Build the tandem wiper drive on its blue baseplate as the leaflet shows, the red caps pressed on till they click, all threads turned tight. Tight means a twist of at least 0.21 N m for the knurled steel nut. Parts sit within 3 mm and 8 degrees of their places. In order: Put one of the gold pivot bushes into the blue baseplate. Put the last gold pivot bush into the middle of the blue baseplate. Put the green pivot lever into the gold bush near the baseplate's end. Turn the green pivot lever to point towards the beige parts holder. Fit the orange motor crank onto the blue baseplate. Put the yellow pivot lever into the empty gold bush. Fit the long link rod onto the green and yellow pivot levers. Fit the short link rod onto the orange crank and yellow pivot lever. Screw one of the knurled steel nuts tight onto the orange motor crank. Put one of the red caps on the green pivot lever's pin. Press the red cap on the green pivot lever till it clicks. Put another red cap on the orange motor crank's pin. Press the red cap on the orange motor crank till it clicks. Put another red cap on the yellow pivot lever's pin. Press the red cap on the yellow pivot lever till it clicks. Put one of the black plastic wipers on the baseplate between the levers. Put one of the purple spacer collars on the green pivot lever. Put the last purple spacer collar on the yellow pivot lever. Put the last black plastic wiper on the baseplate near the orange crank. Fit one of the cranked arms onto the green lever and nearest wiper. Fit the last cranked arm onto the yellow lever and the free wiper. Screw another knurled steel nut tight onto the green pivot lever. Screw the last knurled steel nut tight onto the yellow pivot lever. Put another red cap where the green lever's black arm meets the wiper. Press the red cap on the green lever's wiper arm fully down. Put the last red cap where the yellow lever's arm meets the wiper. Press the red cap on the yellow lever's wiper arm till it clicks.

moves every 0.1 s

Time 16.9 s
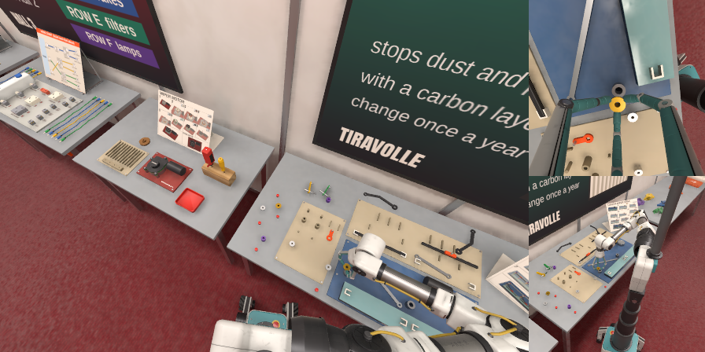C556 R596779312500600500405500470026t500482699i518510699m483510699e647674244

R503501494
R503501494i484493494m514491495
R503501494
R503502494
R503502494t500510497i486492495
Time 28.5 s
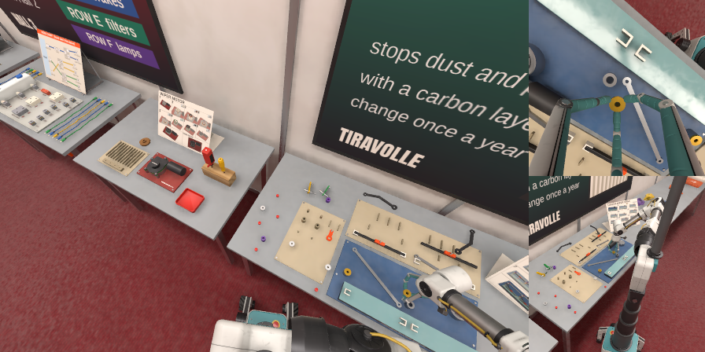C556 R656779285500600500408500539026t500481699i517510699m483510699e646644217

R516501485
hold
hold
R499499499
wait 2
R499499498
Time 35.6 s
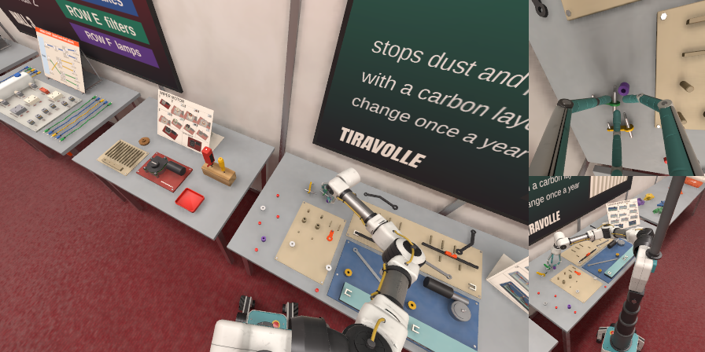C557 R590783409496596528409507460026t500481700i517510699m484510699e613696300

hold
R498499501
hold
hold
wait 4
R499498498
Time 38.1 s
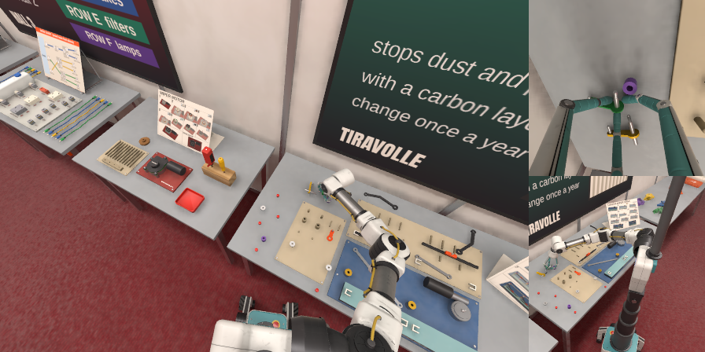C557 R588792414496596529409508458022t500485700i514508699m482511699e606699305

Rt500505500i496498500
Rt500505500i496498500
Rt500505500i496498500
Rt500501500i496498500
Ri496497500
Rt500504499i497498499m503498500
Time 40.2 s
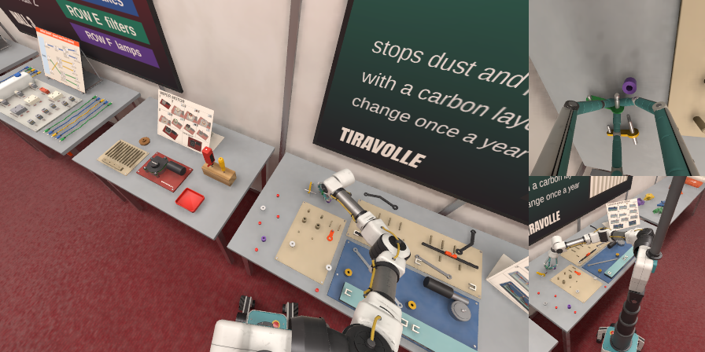C557 R588791414495596529409508458011t500492698i507506699m484510698e606699305

R500473496500502499500e512487498
R499467491499505500500t500510497i486490494m514493496
R499471475496513500500t500511496i485489493m515493495
R500479458493523500500t500513495i483488492m518491494
R501484442490532500500t500516494i481487491m519490493
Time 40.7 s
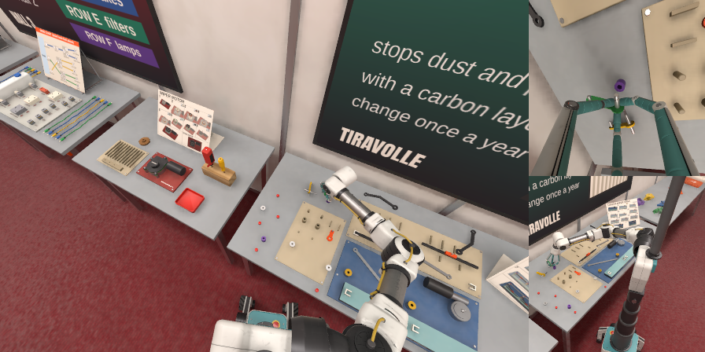C557 R589781405500597525403507475011t500492698i508505699m485510698e614695300

R502485432488538501500i479487490m520489492
R503486427487541503500
R504486425488542505500
R505488424488542506500e529496464
R505489425488541507500e529494463
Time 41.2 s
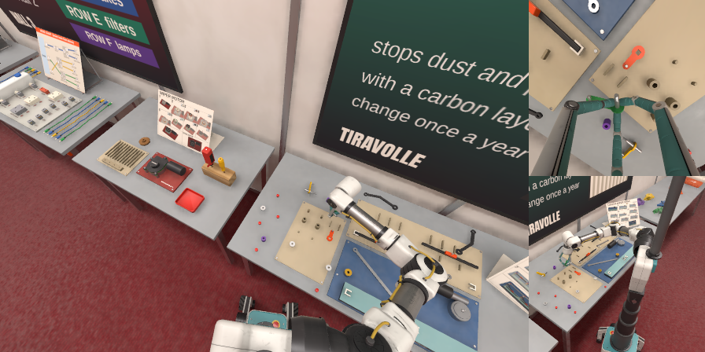C557 R591776373504600507405501532011t500492698i508505698m485510698e625695287

R505492431483539505500e520494474
R504495436477537504500e511496485
R504497442472535505500
R505498443470534507500
R506500443470534510500
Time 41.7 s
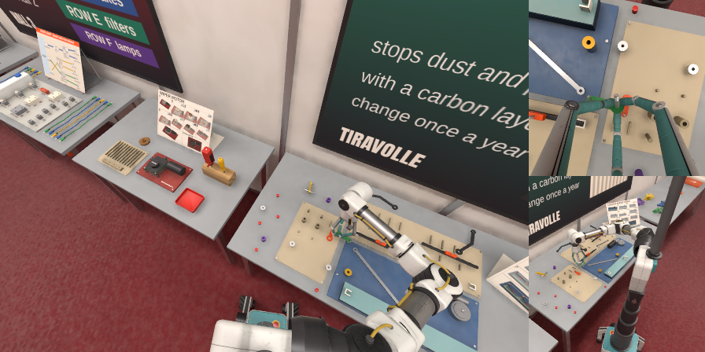C557 R592775345491596474434514574011t500492698i508505698m485510698e631693279

R508501442472533513500
R509503441473533516500
R509504440475533518500
R509503444478531518500
R508503449482527517500
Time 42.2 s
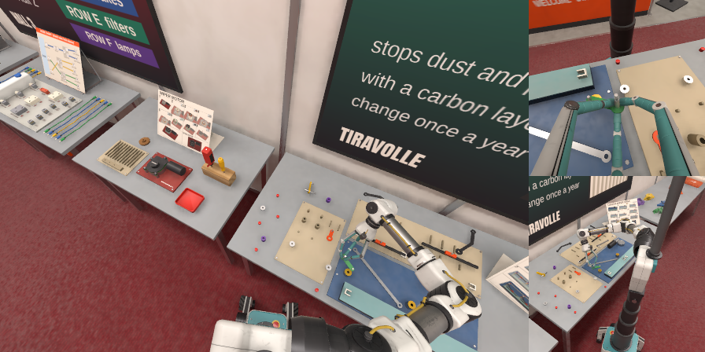C557 R594775320453576454467533589011t500492698i508505698m485510698e637692267

R506501461488521514500
R503501472492515511500
R501499485496509507500
hold
R499499497499501501500
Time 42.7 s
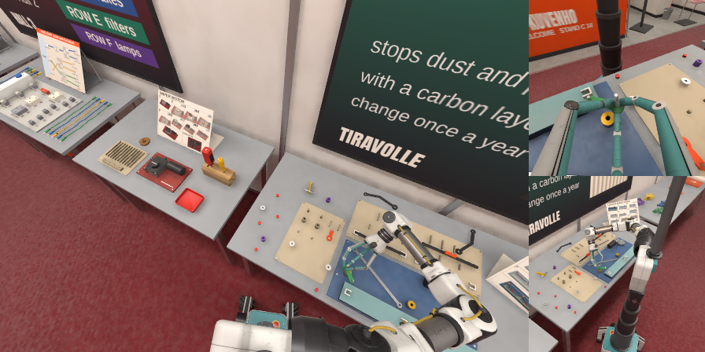C557 R594775311436564458479538590011t500492698i508505698m485510698e640690257

hold
hold
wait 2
R501499498500500499500
R503499497
R504499496499500498500
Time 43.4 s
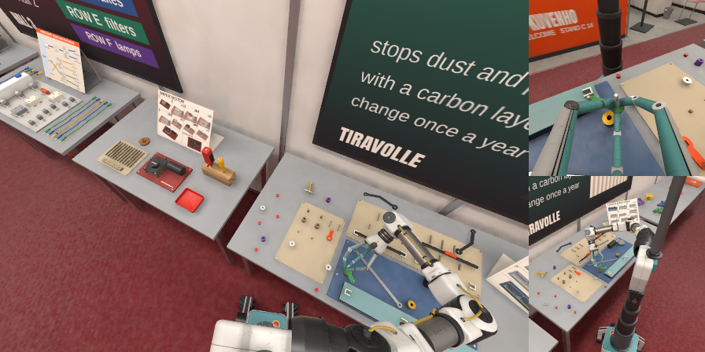C557 R595775311437564457479539590011t500492698i508505698m485510698e640690257

R505500496
R505500496499500498500
R505500496499500498500
R505499495499500498500
R505500496499500498500
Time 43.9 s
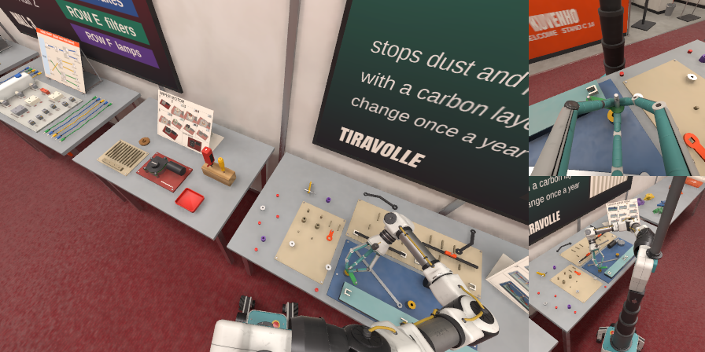C557 R597776309438565456480541589011t500492698i508505698m485510698e641690257

R504501496499500498500
R503503497
R502504497499500499500
R501505498
R500506499
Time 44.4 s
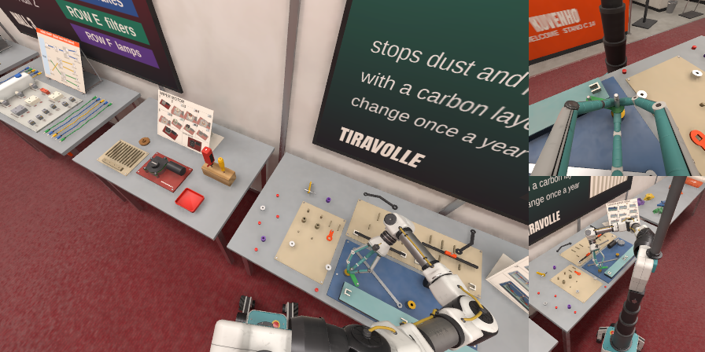C557 R599778308439566455481542589011t500492698i508505698m485510698e641690257

R499506499
R499506499
R499506499
R499506499
R499505499
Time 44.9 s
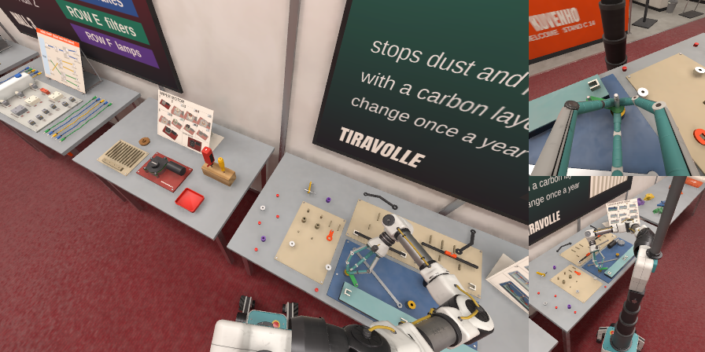C557 R599781308439566455480542589011t500492698i508505698m485510698e640692258

R499503499t501515495i479488491m521489492
R499501499
Rt501515494i479489491
hold
Rt501516494i479490491
R499498499
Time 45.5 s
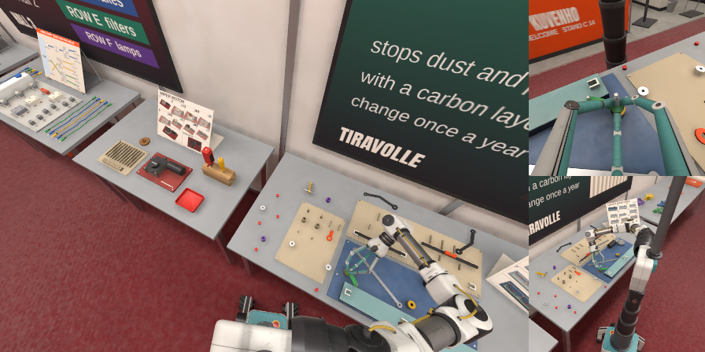C557 R599782308439566455481542589010t500492699i508504699m486510698e640692258

hold
Rt501515494m520489492
Rt501515494
Rt501515494
Rt501515494
R499499499t501508497i488494495m511494496
Rt500501500i499499500m501499500
Rt500499500i501500500m499500500
Rt500499500i501501500m498501500
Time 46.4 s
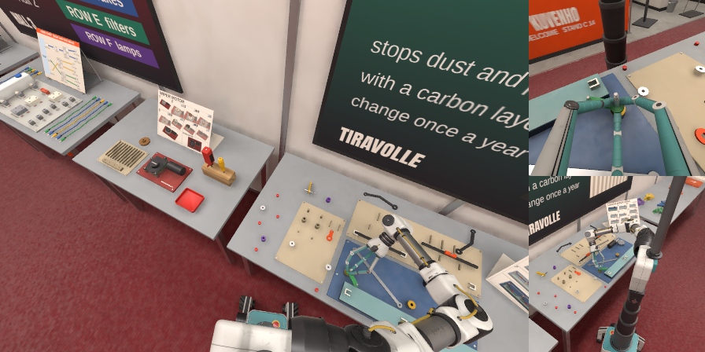C557 R599782308439566455481542589013t500490699i510505699m485510698e640692258

Rt500499499i501501499m497501500
Rt500498499i502502499m497502500
Rt500490500i508505500m491505501
Rt500488501i508505501m488506502
Rt500492501m486506502
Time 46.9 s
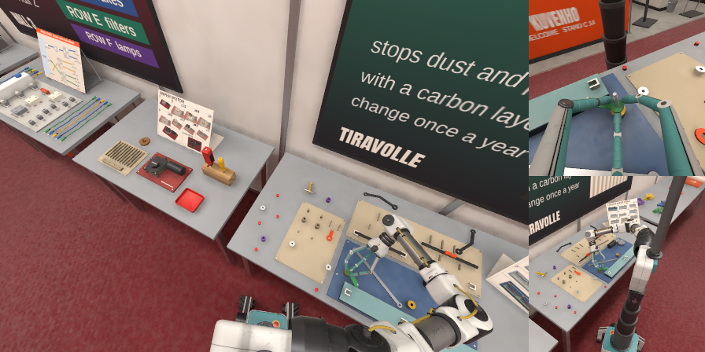C557 R599782308439566455481542589027t500480699i517509699m483511697e640692258

Rm485507503
R501500500t500501500m484507503
R505500503m484508503
R509499506m483508504
R511497508m483509504
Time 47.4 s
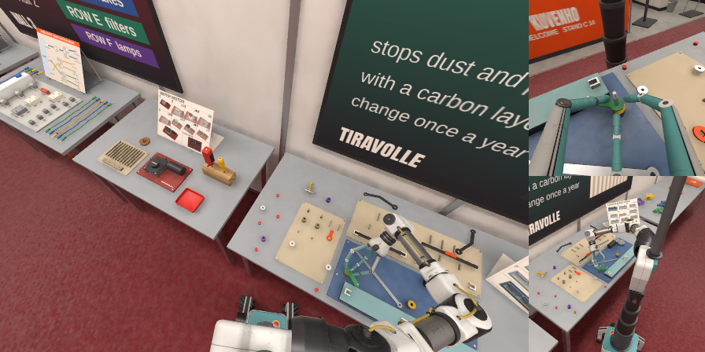C556 R601782309439566455481542589037t500479699i519511699m472515699e640692259

R510490508m496502501
R508477506m509496499
R504468503502497498500m513494498
R498465499505492493500m511495499
R492468497511485488500m507496499
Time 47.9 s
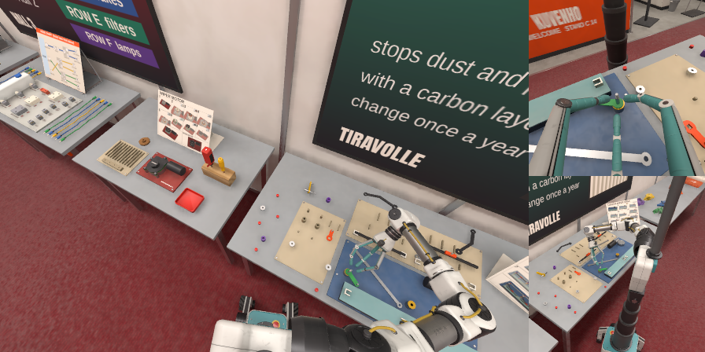C557 R604773311442568455479541589034t500479699i519511699m476514699e641689258

R487476495518477482500m505497500
R485483492525470478500
R483487490529466478500
R483489488532465480500
R483491487534466484500
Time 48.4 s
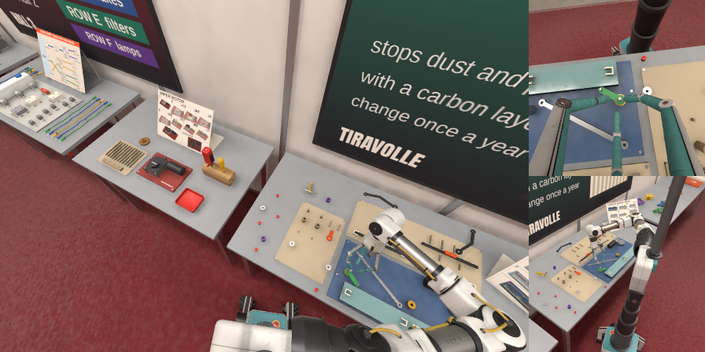C557 R602768310483593468451520585030t500479699i519511699m481511699e646679249

R485495487532469488500
R488503489526475493500
R491512493517483496500
R495522496509491499500
R497527498
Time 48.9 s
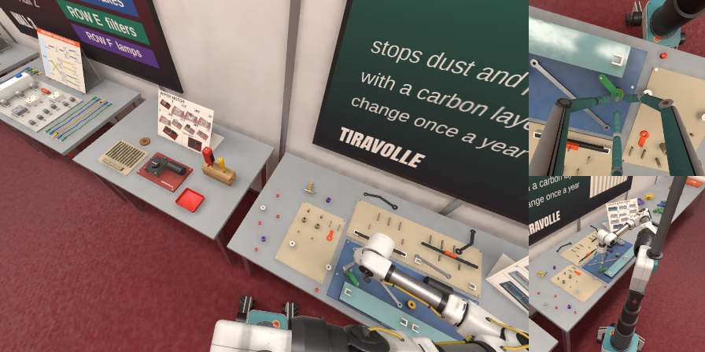C556 R599771308500600499427501568030t500479699i519511699m481511699e648670238

R498527499
R498521499
R499512499
hold
hold
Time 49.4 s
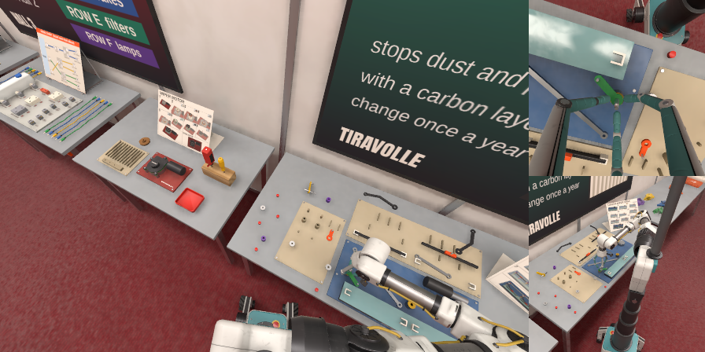C556 R599779308500600500426500567030t500479699i519511699m481511699e648674238

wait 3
R499499500
R498499500
hold
R498499500
hold
hold
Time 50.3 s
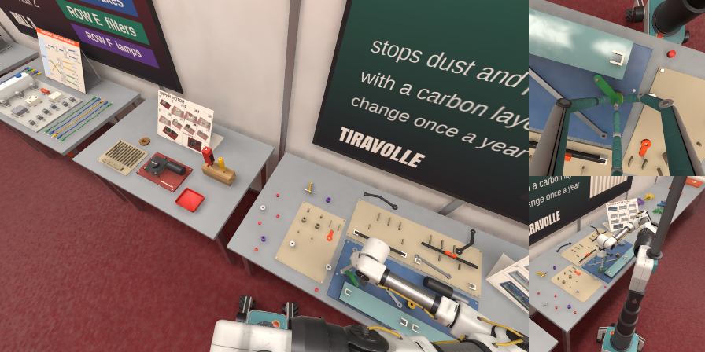C556 R599780308500600500426500567030t500479699i519511699m481511699e648675238

Rt500502500i498499500m502499500
Rt500505500i496498500m504497500
hold
Rt500505500i496498500m504497500
Rt500505500i496498500m504498500
Rt500505500i496498500m504498500
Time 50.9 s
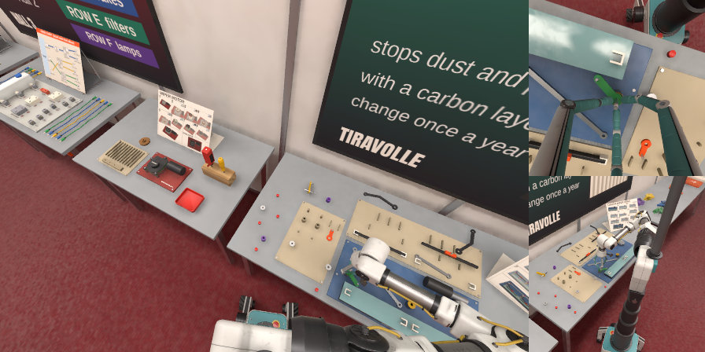C556 R599780308500600500426500567017t500486699i513508699m487507699e648675238

Rt500505500i496498500m504498500
Rt500505500i496498500m504498500
Rt500505500i496498500m504498500
Rt500500499i496497500m504498500
Rt500502499i499499499m502499499
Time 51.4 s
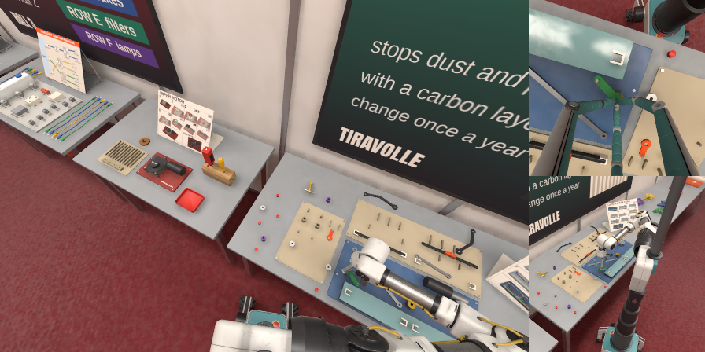C556 R599780308500600500426500567008t500490699i509505700m491505700e648674238

Rt500506498i494496497m507496497
Rt500511497i489494495m512493495
Rt500512496i486492494m514492494
hold
hold
R499499499500491500500
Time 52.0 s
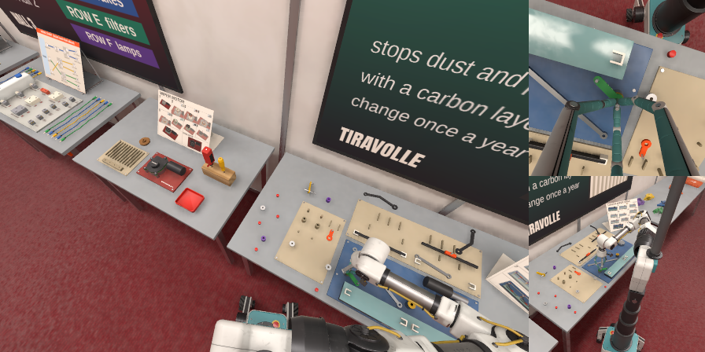C556 R599780308500600500426500567005t500492699i508505699m492505699e648675238

R499499499500472500500m513492494
R499499499500454500500
R498498499500443500500
R498498499500440500500
R498499499500439500500
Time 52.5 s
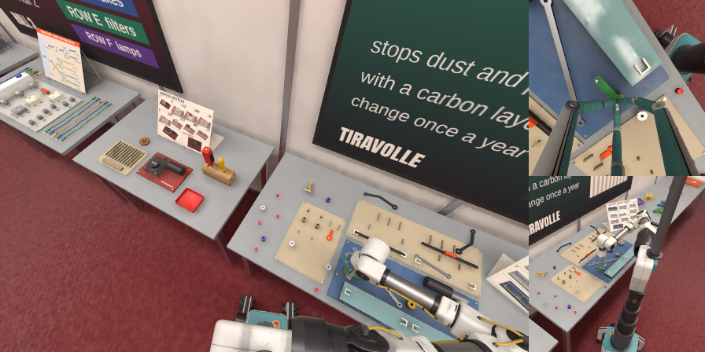C556 R599780308500600500400500505005t500492699i508505699m492505699e648674238

R499499500500438500500
R499499500501438500500
R499499499500438500500
R499498499500438500500
R498498499500438500500
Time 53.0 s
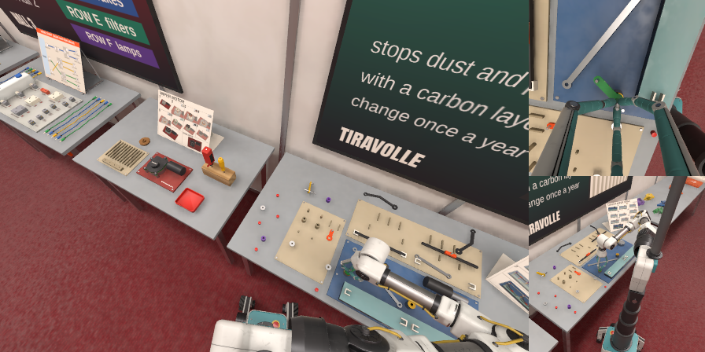C556 R599780308500600500434500425005t500492699i508505699m492505699e648674239

R498499499500438500500
R499499499500447500500
R499501499500466500500
R499503499
R499505499
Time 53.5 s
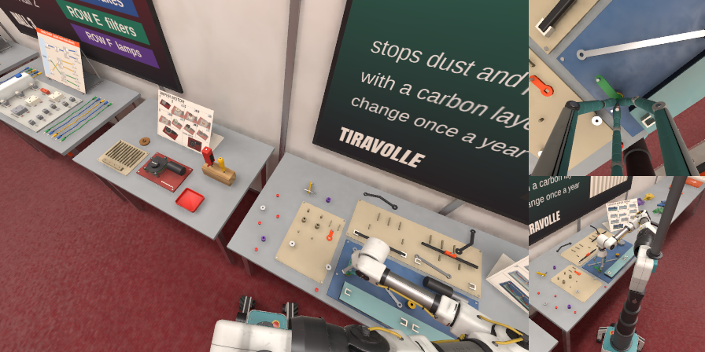C556 R599780309500600500485500401005t500492699i507505699m492505699e648674239

R499506499
R499498499
Ri488491495
hold
hold
hold
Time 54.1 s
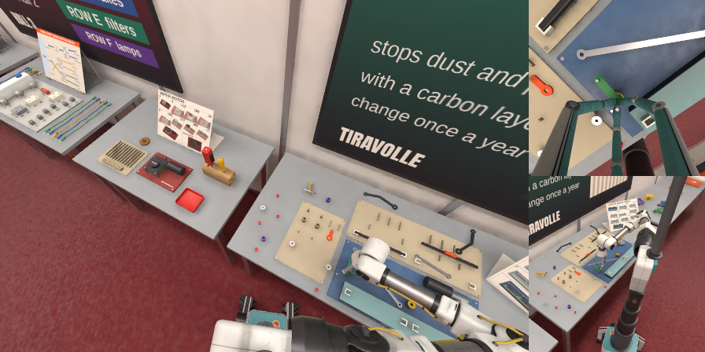C556 R599780308500600500485499401005t500492699i508505699m492505699e648674239

hold
Rt500505498i494495497m507496497
R498499499t500500499i499500500m500500501
Rt500499500i501501500m499500500
Rt500499500i501501500m499501500
Rt500498500i502501500m498501499
Rt500497500i502501500
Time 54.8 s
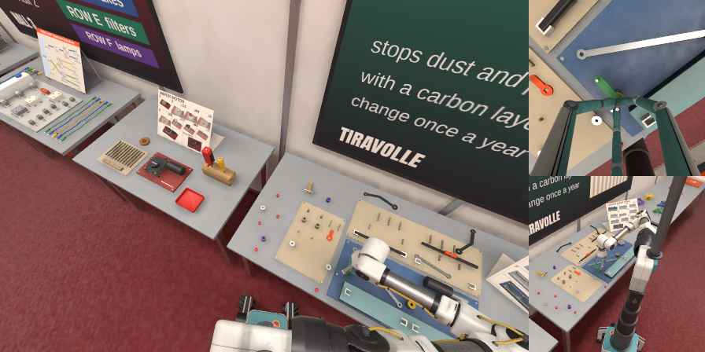C556 R599780308500600500485500401010t500489699i510506699m490506699e648674239

Rt500493500i505503500m495503500
Ri504502500
Ri503501500
hold
Ri501500500
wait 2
R499486500t500494500i506503500m495503500
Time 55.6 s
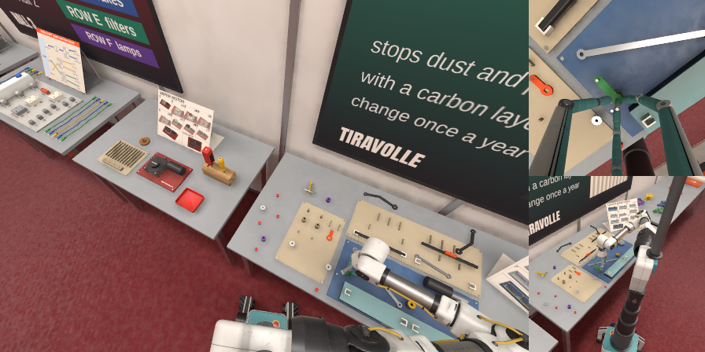C556 R599780308500600499485499401022t500483699i515509699m485509699e648674239

R498474502500502500500t500490500i509505500m491505500
R496467511501509500500
R492470520500520500500
R488479534500533500500
R485489546500543500500
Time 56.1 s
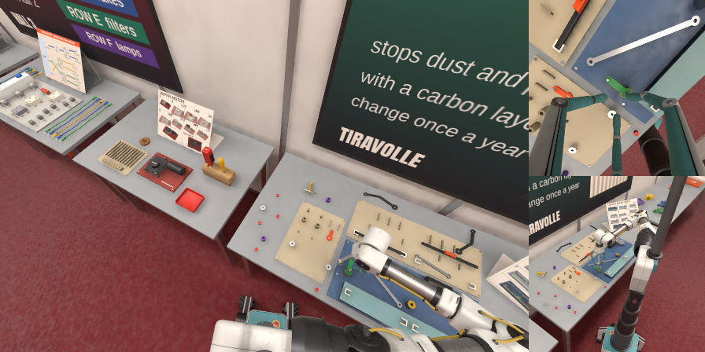C556 R596769317499600500461500408042t500473699i524514699m476514699e648674242

R482500553500550499500
R481509555500552499500
R481521556500553499500
R482531555500552499500
R483535549501547499500
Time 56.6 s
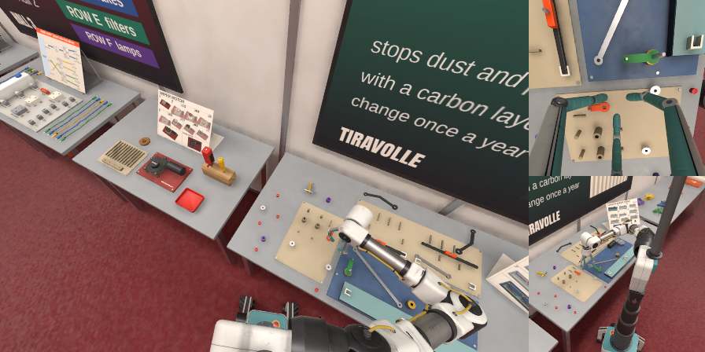C557 R589777340500600499408500460042t500473699i524514699m476513699e639693261

R486532541501539499500
R489524530501529499500
R492517520501520500500
R495509511501512500500
hold
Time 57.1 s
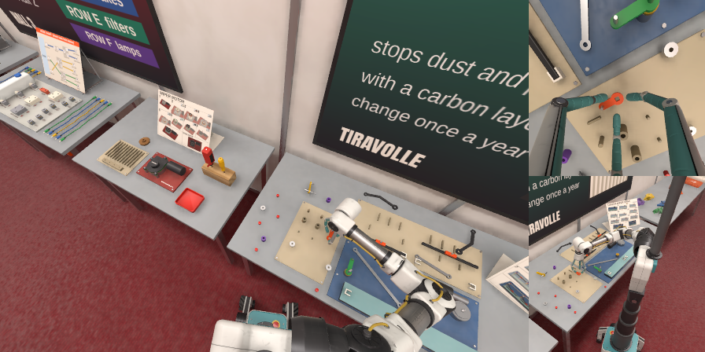C557 R586786350500600499400500495042t500473699i524514699m476513699e630704270

hold
hold
hold
R499500499
R499502499
R499505499500499499500
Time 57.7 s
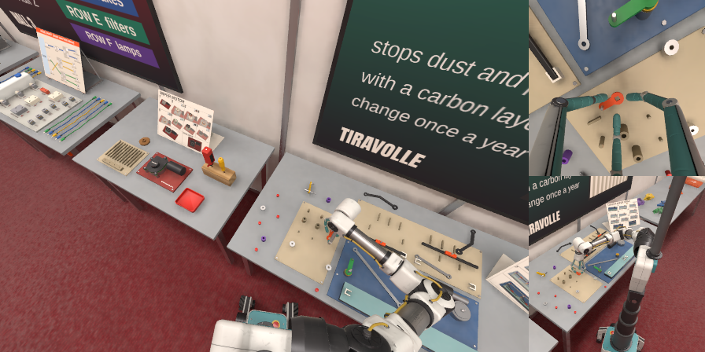C557 R586786350500600500400500495042t500473699i524514699m476513699e629705270

R499506499
R499506498
R499506498
R499506498
R499506499501500500500
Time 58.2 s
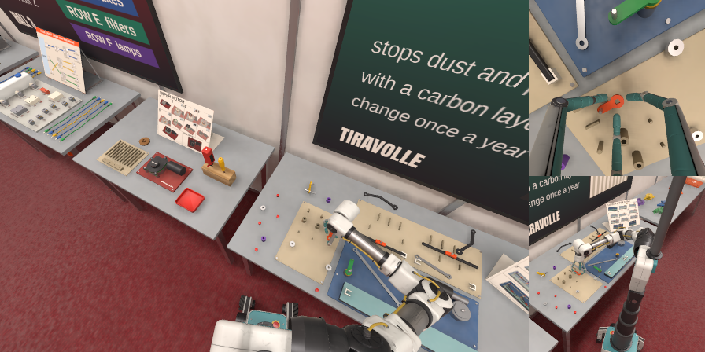C557 R586790350501600500400501495042t500473699i524514699m476513699e629706270

R499506500
R499506500
R499506499
R499506499
R499505499
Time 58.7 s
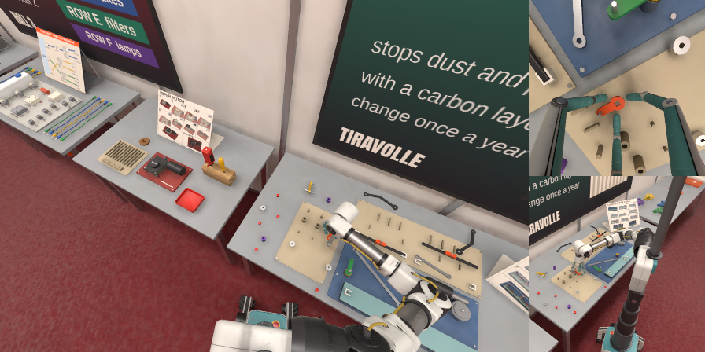C557 R586792350501600500400501495042t500473699i524514699m476513699e628707270

R498503499
R499499499
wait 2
Rm500501501
Ri500500501
hold
R498499499t500501500i499500500m502499500
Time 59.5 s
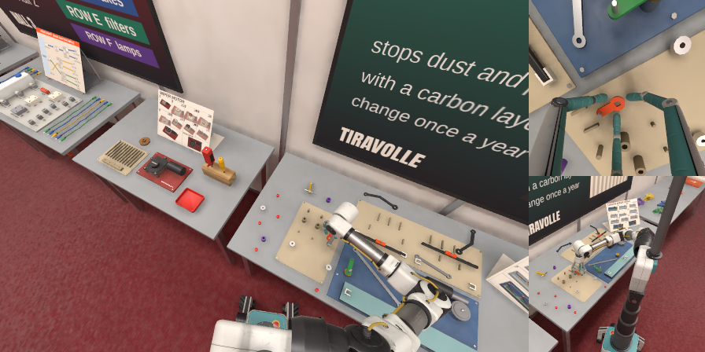C557 R586793350501600501400501495042t500473699i524514700m476514700e628707270

Rt500504500i495497500m505497500
hold
Rt500504500m505497500
Rt500504500i496498500m505497500
Rt500504500i496498500m505497500
